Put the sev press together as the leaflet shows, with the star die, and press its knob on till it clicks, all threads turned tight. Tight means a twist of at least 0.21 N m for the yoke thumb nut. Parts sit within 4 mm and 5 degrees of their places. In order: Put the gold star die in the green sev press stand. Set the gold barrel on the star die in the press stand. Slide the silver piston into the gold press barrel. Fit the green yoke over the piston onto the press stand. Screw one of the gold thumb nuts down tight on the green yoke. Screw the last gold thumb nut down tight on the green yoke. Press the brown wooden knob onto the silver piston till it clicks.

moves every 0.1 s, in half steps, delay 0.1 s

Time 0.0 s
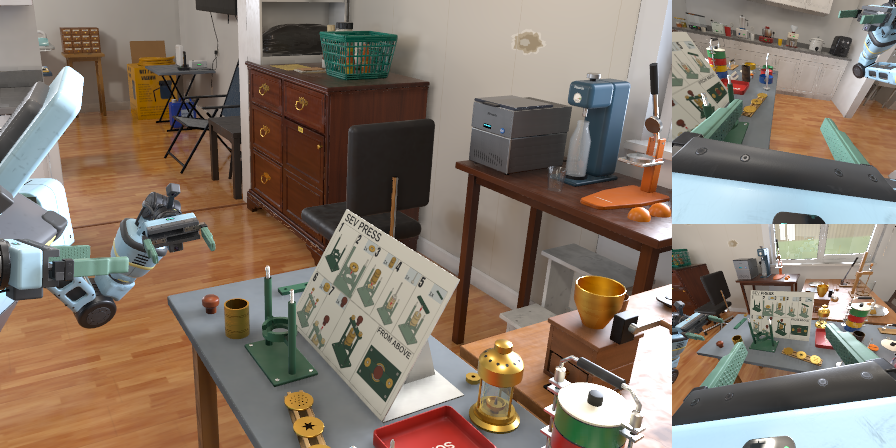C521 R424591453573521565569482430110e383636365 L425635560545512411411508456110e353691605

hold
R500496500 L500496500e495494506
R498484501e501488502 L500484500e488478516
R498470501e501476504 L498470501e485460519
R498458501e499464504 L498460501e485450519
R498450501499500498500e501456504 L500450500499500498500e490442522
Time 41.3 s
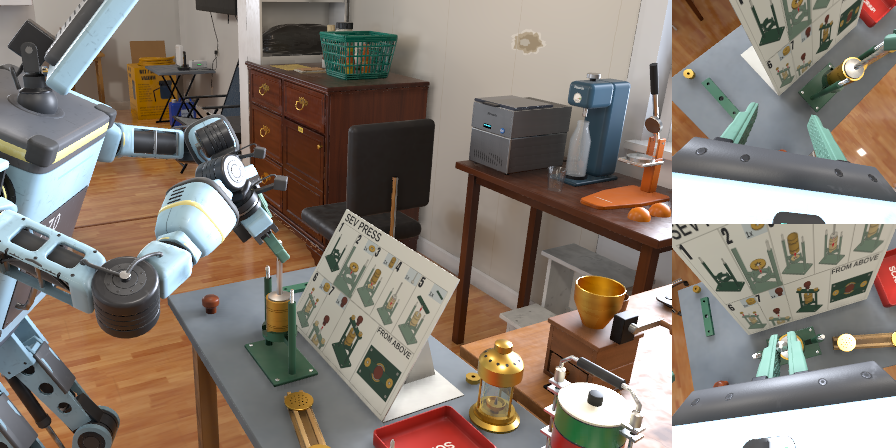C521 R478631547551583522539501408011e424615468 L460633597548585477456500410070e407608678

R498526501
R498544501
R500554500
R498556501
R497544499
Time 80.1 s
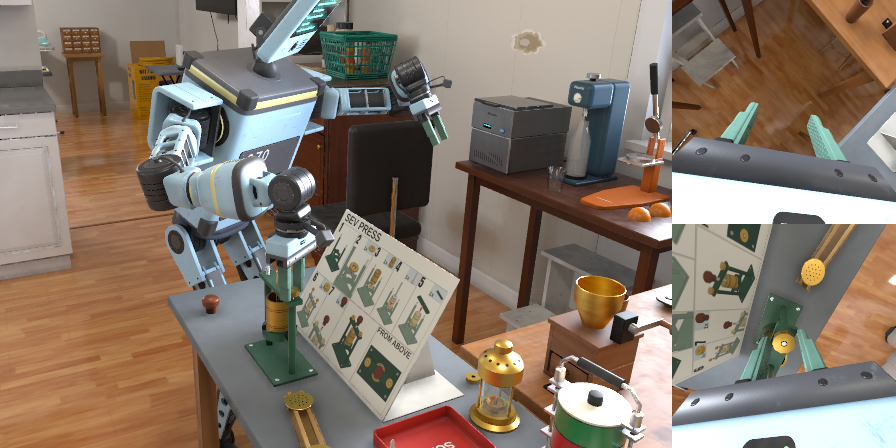C521 R482645533501600500463501407038e414600569 L579608707545587478456500410070e557593788

R500500500500390500500
R500500500500390500500
R500500500500390500500
R500500500500390500500
R500500500500390500500
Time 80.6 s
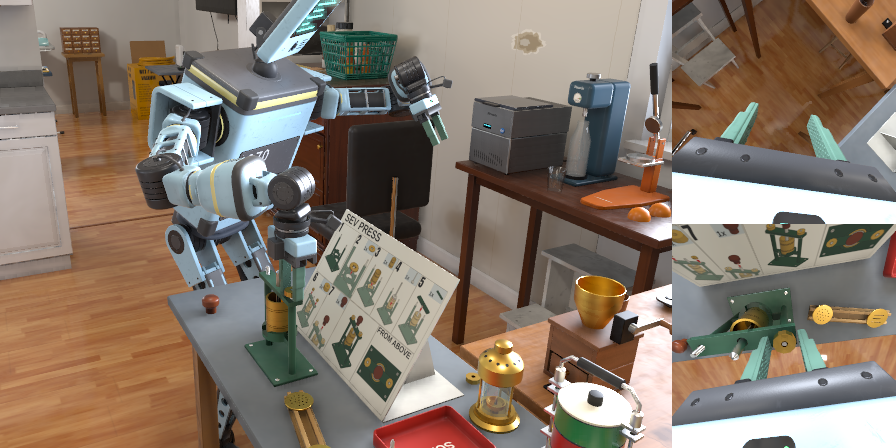C521 R482644533501600500562499422038e414599569 L579608707545587478456500410070e557593788

R500500500500390500500
R500500500500390500500
R500500500501390502500
R497500499501390502500
R500500500500396500500e497490499
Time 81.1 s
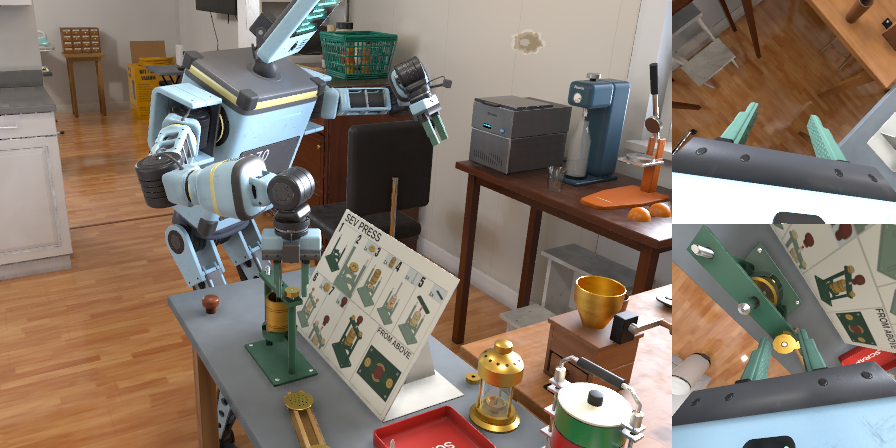C521 R482645533501600501599499515038e414599569 L579608707545587478456500410070e557593788

R500500500500436500500
R500500500500478500500
R500500500500496500500
hold
hold
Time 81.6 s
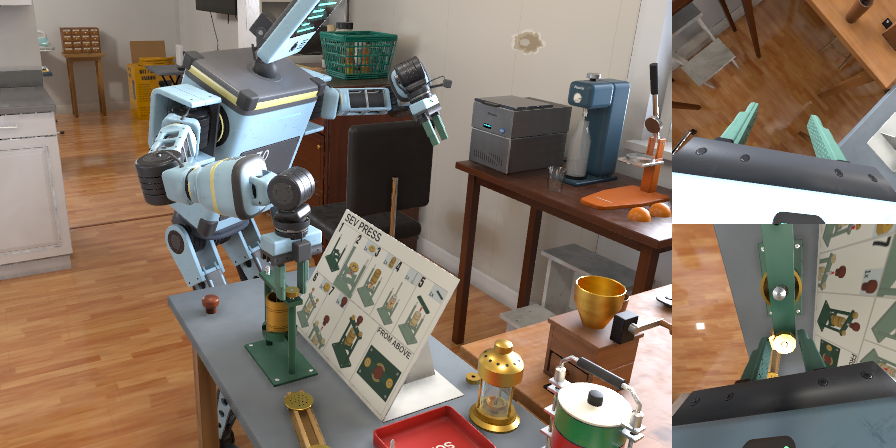C521 R482644533501600501580499560038e414597569 L579608707545587478456500410070e557593788

R500498500500506500483
R500496500500518500500
R500496500500556500500
R499498498500592500500
R499498498500608500500
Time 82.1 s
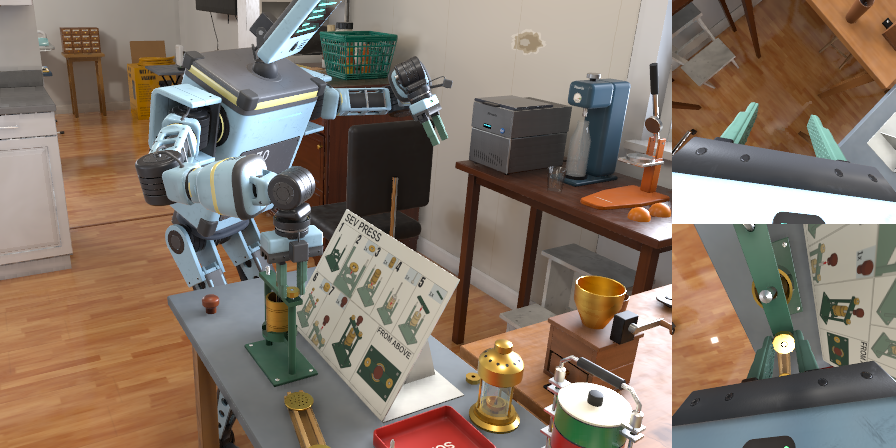C521 R482644534501600501594499534027e414598569 L579608707545587478456500410070e557593788

R499498498500610500500
R499498498500612500490
R497498499500612500500
R497498499500610500500
R497498499500610500500
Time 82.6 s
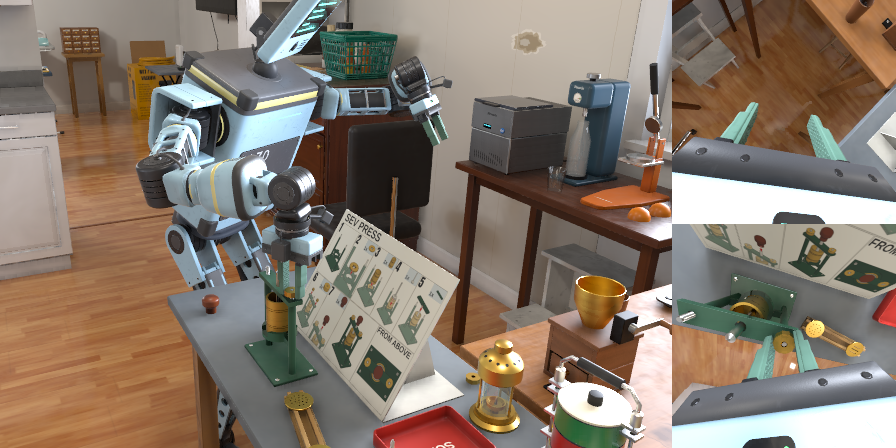C521 R483644534501600501577500436027e414599569 L579608707545587478456500410070e557593788

R497498499500612500500
R497498499500612500500
R498498501500612500500e498496501
R496498501500612500500
R496498501500610500500
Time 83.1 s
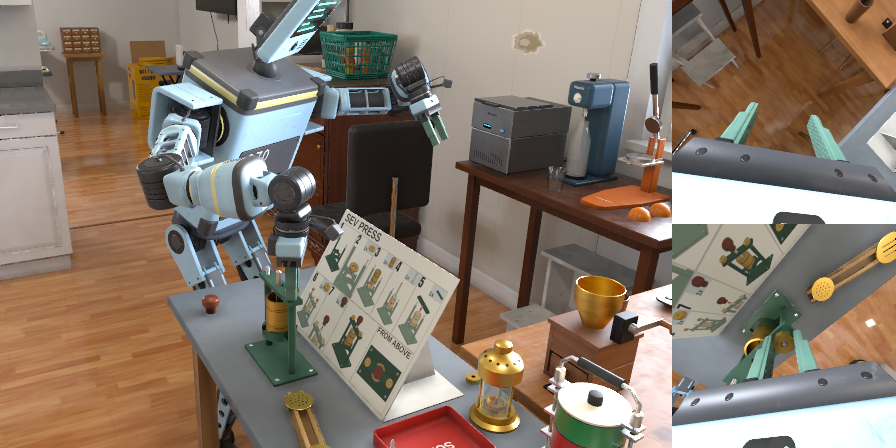C521 R483644533501600501483501401027e414599569 L579608707545587478456500410070e557593788

R496498501500610500500
R496498501500612500500
R496498501500612500500
R499498503500610500500
R499498503500612500500
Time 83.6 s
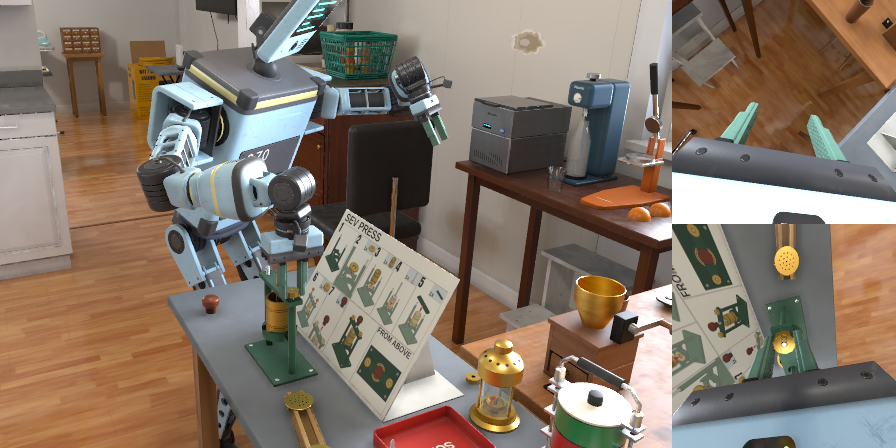C521 R482644533501600500406501465027e414600569 L579608707545587478456500410070e557593788

R499498503502612499500
R499498503500610500500
R499498503500610500500
R499498503502610499500e497498499
R499498503500610500500
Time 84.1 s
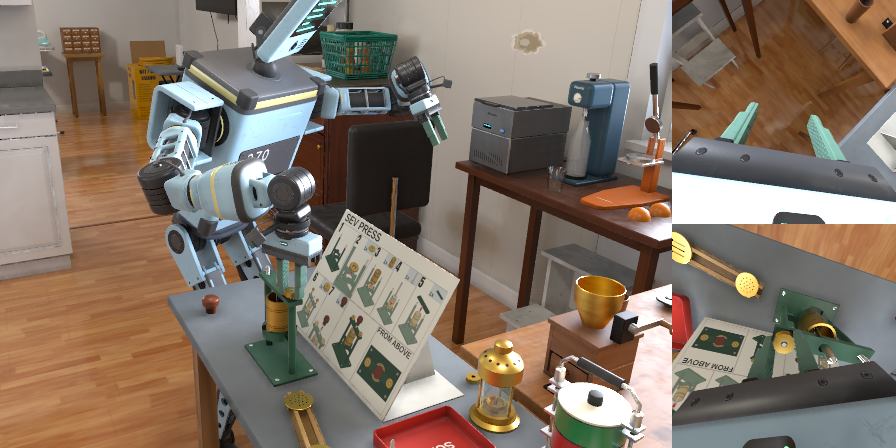C521 R482645533501600501423500564027e415602569 L579608707545587478456500410070e557593788

R501498502500612500500
R501498502500612500500
R501498502500602500500
R501498502500564500500
hold
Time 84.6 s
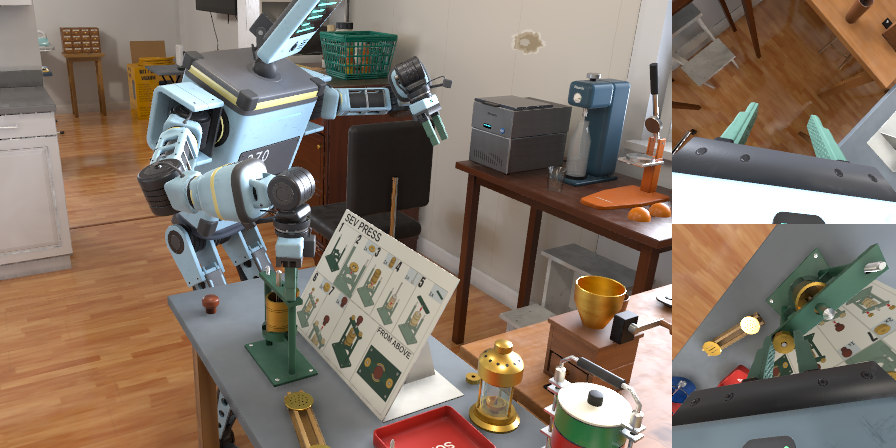C521 R482645533501600501510499600027e415603569 L579608707545587478456500410070e557593788

hold
hold
R500498500500494500511
R500498500500482500500
R500498500500446500500
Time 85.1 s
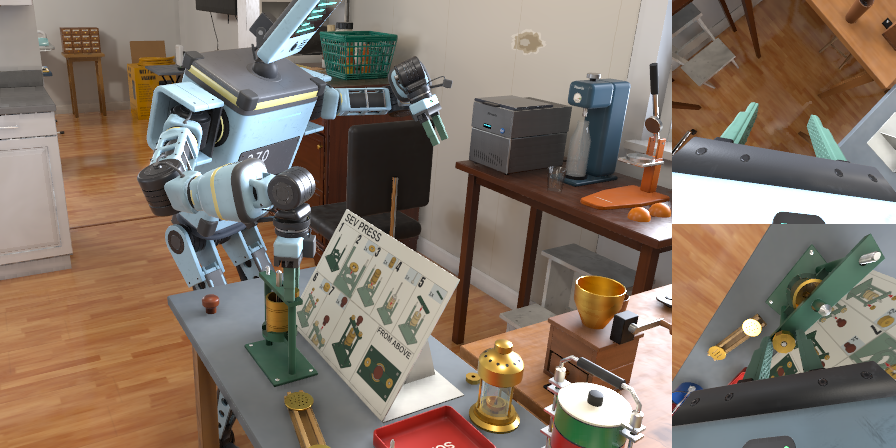C521 R482644533501600501510499599038e415603569 L579608707545587478456500410070e557593788

R500500500500410500500
R500500500500392500500
R500500500500390500500
R500500500500390500500
R500500500500390500500
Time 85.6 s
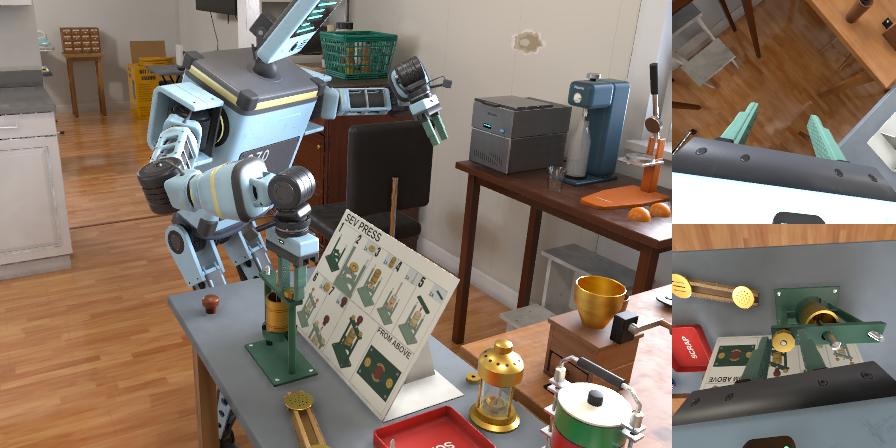C521 R482644533501600501430500571038e415602569 L579608707545587478456500410070e557593788

R500500500500390500500
R500500500500390500500
R500500500500388500500
R500500500500388500500
R500500500500390500500
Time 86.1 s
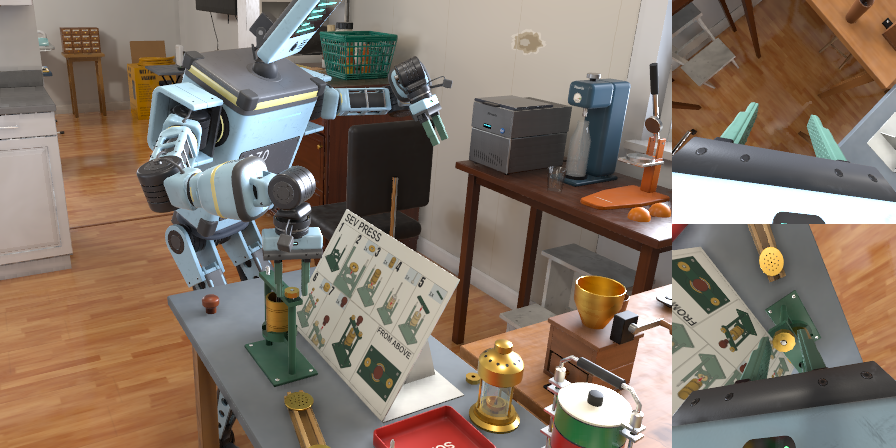C521 R482644533501600501403501475038e415601569 L579608707545587478456500410070e557593788

R500500500500390500500
R500500500500390500500
R499500498500390500500
R497500499500390500500
R498500501500390500500
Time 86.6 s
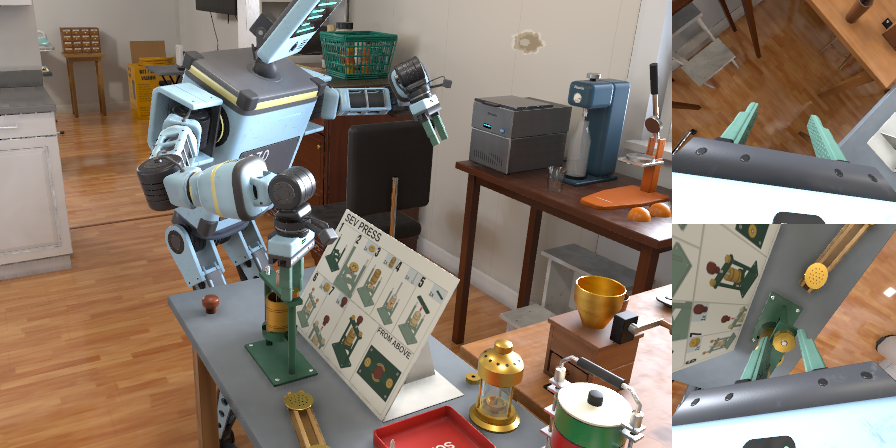C521 R482644533501600501473501404038e415600569 L579608707545587478456500410070e557593788

R500500500500390500500
R500500500500390500500
R500500500500388500500e497490499
R500500500500388500500
R500498500502390499500
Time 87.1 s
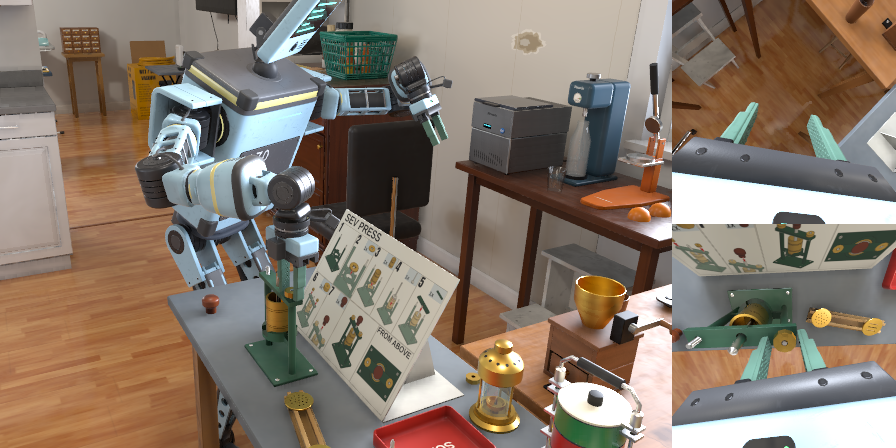C521 R482644533501600500570499429038e414599569 L579608707545587478456500410070e557593788

R500500500500390500500
R500500500500390500500
R500500500500390500500
R500500500500390500500
R500500500500396500500
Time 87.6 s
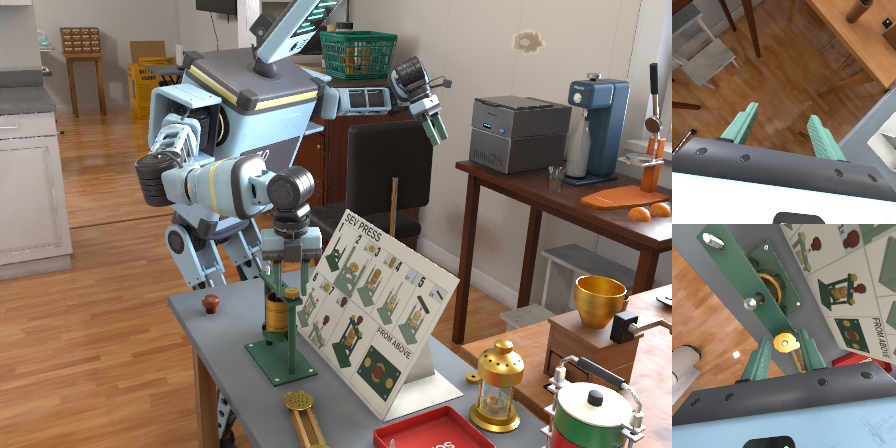C521 R482644533501600501597498525038e414598569 L579608707545587478456500410070e557593788

R500500500500436500500
R502500499500478500500
hold
R500500500
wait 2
R501500502500506500483
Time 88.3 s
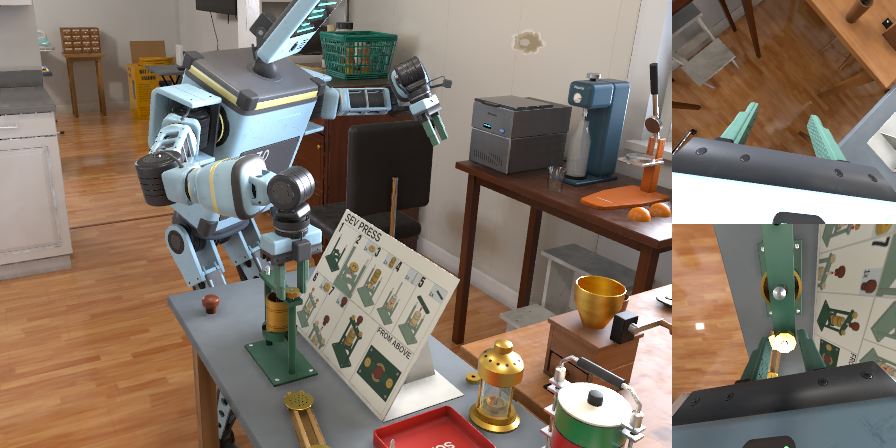C521 R482644533501600501580498560038e414598569 L579608707545587478456500410070e557593788

R501500502500518500500
R500500500500554500500
R500500500500590500500
R500500500500608500500
R500500500500610500500
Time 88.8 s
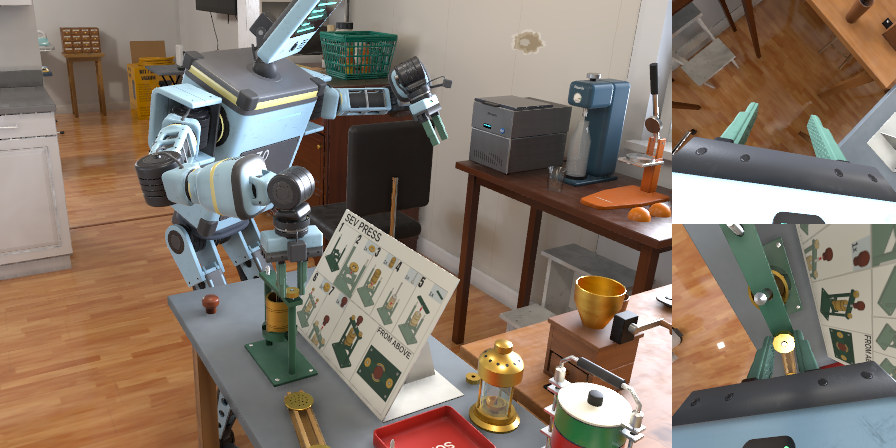C521 R482644534501600501597498525027e414598569 L579608707545587478456500410070e557593788

R500500500500610500490e502496499
R500500500500612500500
R500500500500612500500
R498500501500610500500
R498500501500610500500
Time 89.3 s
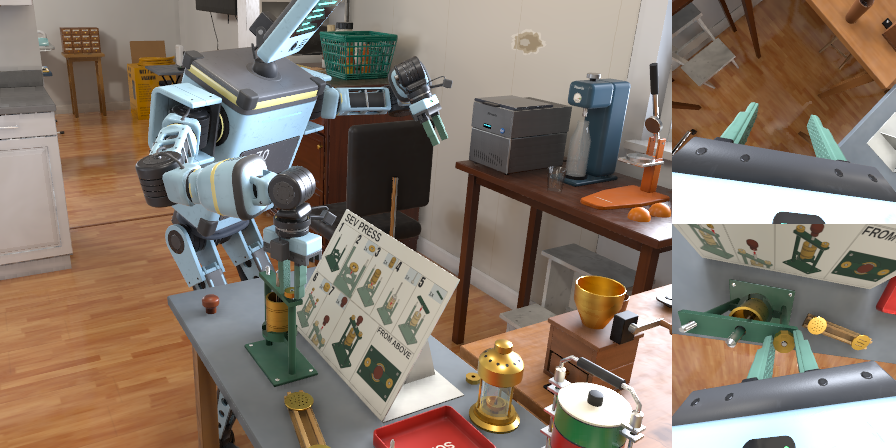C521 R483644534501600500570499429027e414598569 L579608707545587478456500410070e557593788

R498500501500610500500
R498500501500612500500
R498500501502612499500
R498500501500610500500
R499500503500610500500
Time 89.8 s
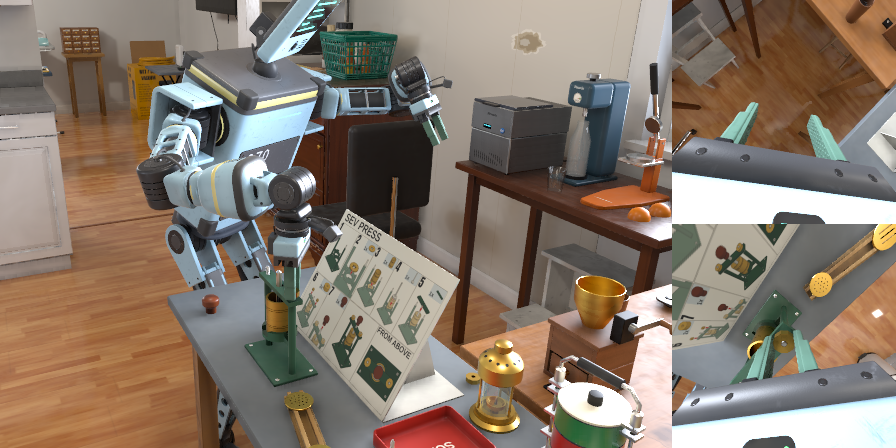C521 R483644533501600501473501404027e415600569 L579608707545587478456500410070e557593788

R499500503500610500500
R499500503500610500500e497496499
R499500503502610499500
R499500503500610500500
R499500504500612500500
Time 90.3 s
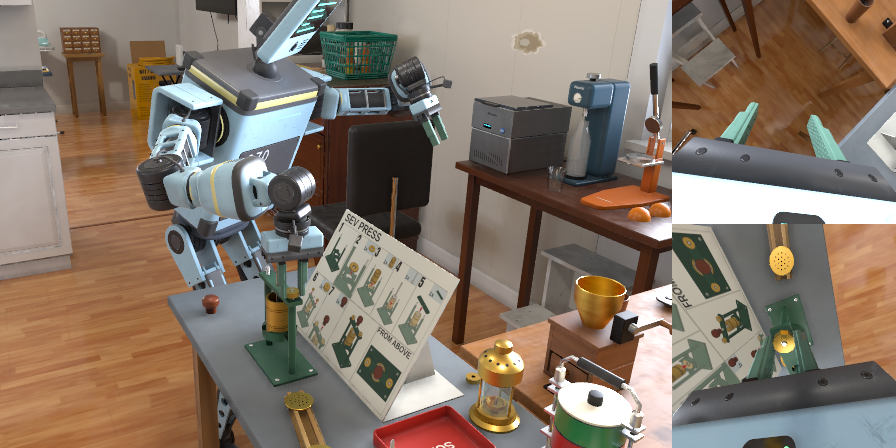C521 R482644533501600501403501475027e414600569 L579608707545587478456500410070e557593788

R499500504502612499500
R501500504502610499500
R501500504500610500500
R501500504500610500500
R501500504502610499500
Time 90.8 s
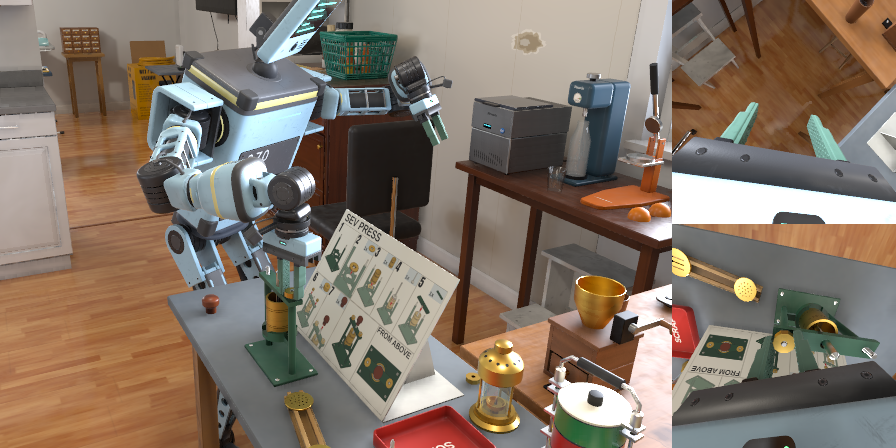C521 R482644533501600500430500572027e415602569 L579608707545587478456500410070e557593788

R501500504500610500500
R503500501499602498500
R503500501499564498500
hold
hold
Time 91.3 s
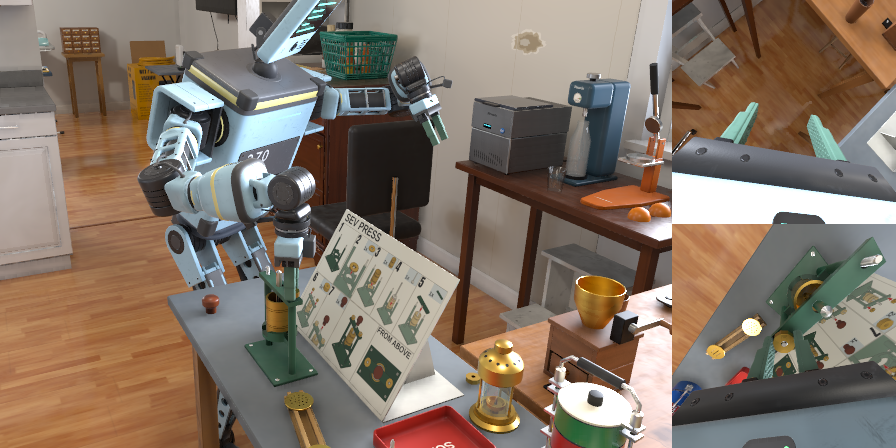C521 R482644533501600501512499599027e415603569 L579608707545587478456500410070e557593788

R503500501499500498500
hold
hold
R503500501500494500511
R503500501500480500500
R503500501499444498500
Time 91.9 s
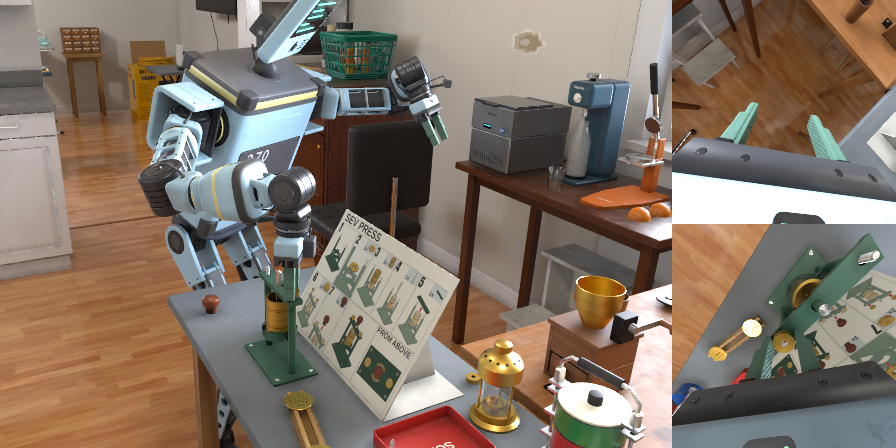C521 R482645534500600501511499599037e415603569 L579608707545587478456500410070e557593788

R499500498499408498500
R497500499500392500500
R498500501500390500500
R500500500500390500500
R500500500500390500500
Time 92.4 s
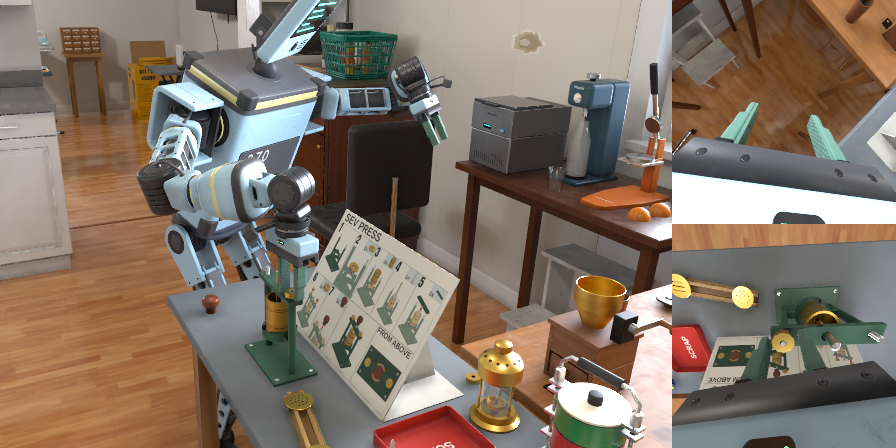C521 R482645534501600501430500571038e415602569 L579608707545587478456500410070e557593788

R500500500500390500500
R500500500500390500500
R502500499500390500500
R500500500500390500500
R500500500500390500500
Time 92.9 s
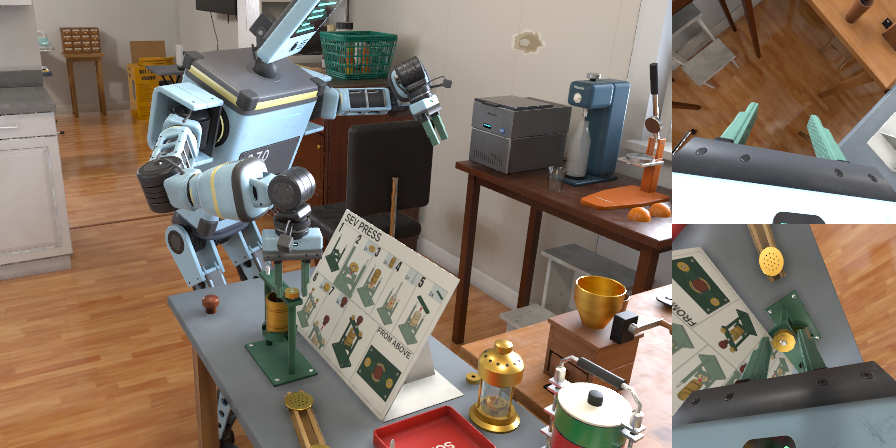C521 R482645533501600501403501475038e415601569 L579608707545587478456500410070e557593788

R500500500500388500500
R500500500500388500500e497490499
R500500500500390500500
R500500500500390500500
R500502500500390500500
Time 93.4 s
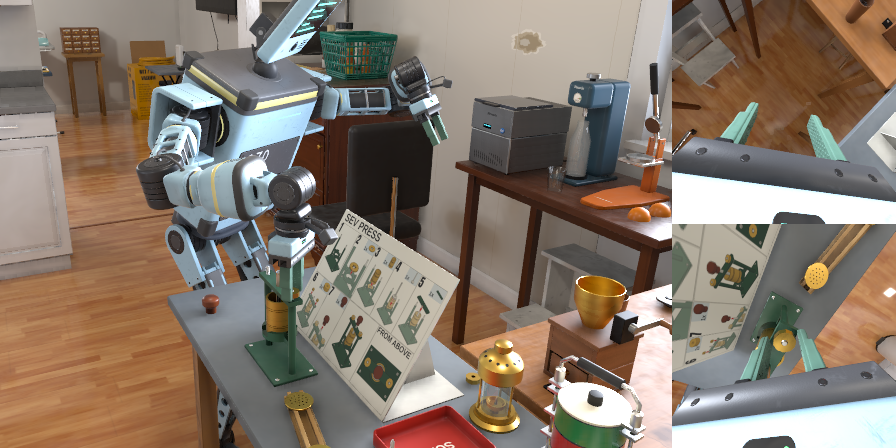C521 R482644534501600501474501404038e414600569 L579608707545587478456500410070e557593788

R499500498500390500500
R500498500500390500500
R500498500500390500500
R500500500500390500500
R500500500500390500500
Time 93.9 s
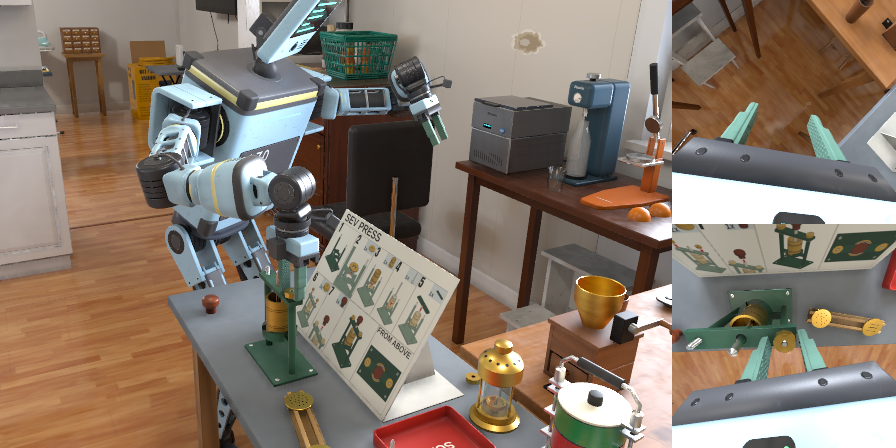C521 R482644534501600500570499429038e414599569 L579608707545587478456500410070e557593788

R500500500500390500500
R500500500500390500500
R500500500500388500500
R500500500500388500500
R500500500501398502500
